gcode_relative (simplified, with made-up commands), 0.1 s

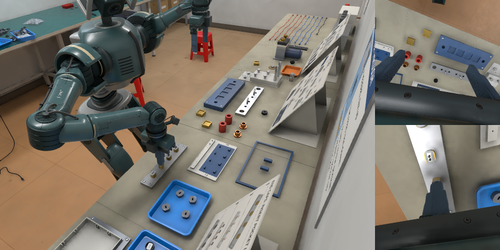R 357 -259 47, 0 1 -100, 99 -12 0, 0. L 344 172 322, 0 0 -100, 0 100 0, 110. Base. Camera 740 -846 725, -33 73 -60, 92 40 -3

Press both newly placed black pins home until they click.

T1 G91 G1 X0.0 Y0.0 Z0.0 A0.0 B0.0 C0.0 S0.1
